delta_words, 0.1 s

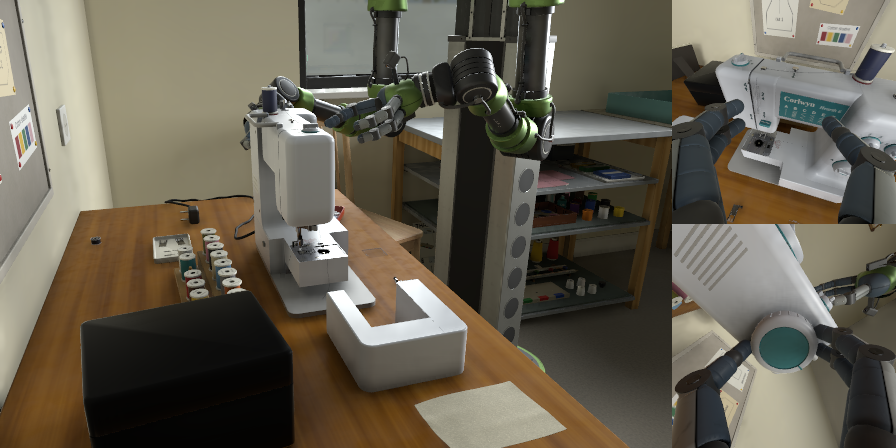R -125 197 1110, 30 0 -95, 80 -54 25, 67, tips 0 -43 145, 12 40 146, -12 41 146. L 20 159 946, -82 34 -46, -49 0 87, 86, tips 0 52 146, 12 -51 146, -12 -51 146. Base. Camera 433, 0 34 94, 100 0 0

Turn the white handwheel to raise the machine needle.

R right 0 tipaway 0 open 7t500498500i500505500m500505500 L right 0 close 1t500500500i500500500m500500500
